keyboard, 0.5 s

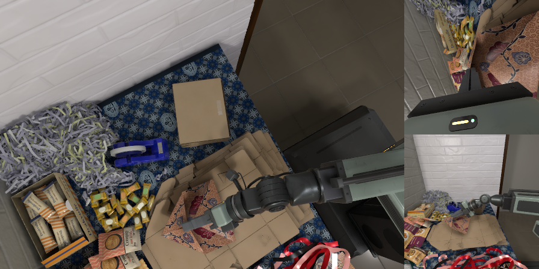R -37 892 -95, -79 52 -33, 48 86 20, 2. Camera 988, 0 99 17, 100 0 0

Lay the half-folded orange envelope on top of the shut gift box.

> r49 z2
